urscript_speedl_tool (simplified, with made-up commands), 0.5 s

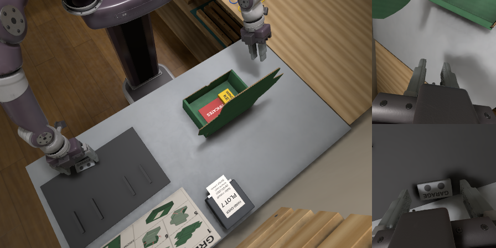R -354 737 112, 12 97 -22, -89 1 -45, 92. L 305 650 523, 39 85 -36, -62 53 58, 30. Base. Camera 1607, 3 94 34, 100 -3 0

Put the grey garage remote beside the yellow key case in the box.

right: speedl(in_tool([-0.009, 0.000, 0.029, 0.00, 0.01, -0.01]), a=5)
right: rq_move(100)
left: speedl(in_tool([0.000, 0.000, 0.000, 0.00, 0.00, 0.00]), a=5)
left: rq_move(175)
set_base([0.000, 0.000, 0.000])
